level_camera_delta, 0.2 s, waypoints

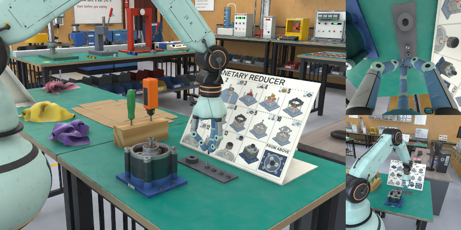R 103 367 971, 0 100 0, 100 0 5, 7, tips 0 -10 146, 10 6 146, -10 6 147. Base. Camera 452, 0 27 96, 100 0 0

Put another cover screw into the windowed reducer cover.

R358418475500499500493t500504498i494497497m506497497 B499500500
